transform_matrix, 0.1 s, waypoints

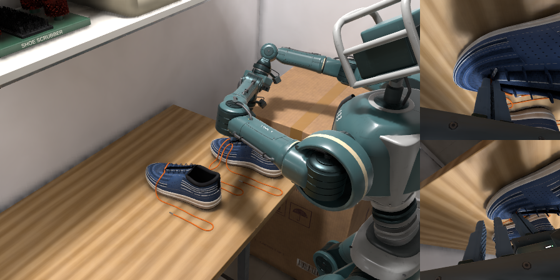R 587 -129 143, -1 61 -80, -99 12 11, 14. L 533 1 87, 13 30 -94, -92 40 0, 2. Base. Camera -278 889 919, 59 -56 -57, -70 -71 -3
right matrix: -0.159 -0.987 -0.011 0.587 -0.786 0.119 0.606 -0.129 -0.597 0.105 -0.795 0.143; gripper: 0.014
left matrix: -0.378 -0.916 0.132 0.533 -0.865 0.401 0.303 0.001 -0.331 0.000 -0.944 0.087; gripper: 0.002
base: 0.000 0.000 0.000

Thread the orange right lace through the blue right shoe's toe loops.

right matrix: -0.150 -0.989 -0.015 0.587 -0.790 0.110 0.603 -0.128 -0.594 0.102 -0.798 0.142
left matrix: -0.378 -0.916 0.132 0.533 -0.864 0.401 0.304 0.001 -0.331 0.001 -0.944 0.086; gripper: 0.008
base: 0.001 0.000 0.000
